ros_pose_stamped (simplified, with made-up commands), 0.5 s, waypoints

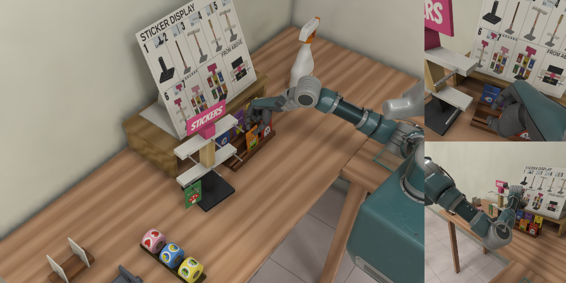R 600 -158 176, 6 39 -92, 100 2 8, 4, tips 15 33 124, 16 61 125, 6 43 74, -9 40 66, -22 39 59. Base. Camera -74 661 1209, 50 -48 -72, -70 -72 -1
pose: {position: {x: 0.5997, y: -0.1582, z: 0.1760}, orientation: {x: -0.680, y: -0.705, z: -0.165, w: 0.115}}
gripper: {position: 0.0043}
thumb: {thumb_x: 0.0150, thumb_y: 0.0328, thumb_z: 0.1240}
index: {index_x: 0.0159, index_y: 0.0610, index_z: 0.1251}
middle: {middle_x: 0.0065, middle_y: 0.0432, middle_z: 0.0744}
ring: {ring_x: -0.0094, ring_y: 0.0401, ring_z: 0.0656}
little: {little_x: -0.0216, little_y: 0.0393, little_z: 0.0592}
base: {forward: 0.0000, left: 0.0000, turn_left: 0.000}

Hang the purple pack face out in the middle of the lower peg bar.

pose: {position: {x: 0.7193, y: -0.2323, z: 0.1592}, orientation: {x: -0.659, y: -0.721, z: -0.141, w: 0.163}}
gripper: {position: 0.0046}
index: {index_x: 0.0154, index_y: 0.0614, index_z: 0.1255}
middle: {middle_x: 0.0065, middle_y: 0.0437, middle_z: 0.0737}
ring: {ring_x: -0.0095, ring_y: 0.0401, ring_z: 0.0657}
little: {little_x: -0.0215, little_y: 0.0393, little_z: 0.0591}
base: {forward: 0.0000, left: 0.0001, turn_left: 0.000}
